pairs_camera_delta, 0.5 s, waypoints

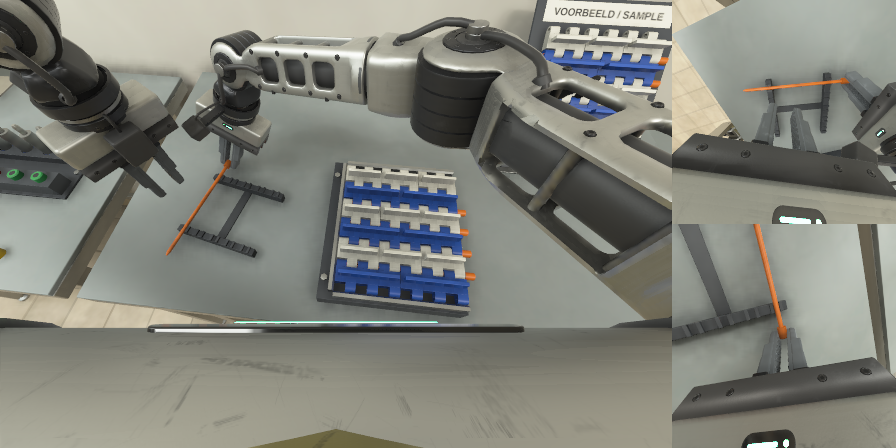R -214 -131 518, -40 45 80, -88 -44 -20, 11. L -251 -63 376, 0 46 89, 62 -70 36, 21. Base. Head 0 63. Camera 428, 0 -46 -89

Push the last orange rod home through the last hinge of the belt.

R: position x=+57 y=-10 z=-40 rotation rx=-0.8 ry=+4.4 rz=+5.4 grip=-3 | L: position x=+0 y=+0 z=+0 rotation rx=+0.1 ry=+0.3 rz=-0.3 | base forward=+0 left=+0 turn_left=+0.0 | head pan=+0.1 tilt=-0.1
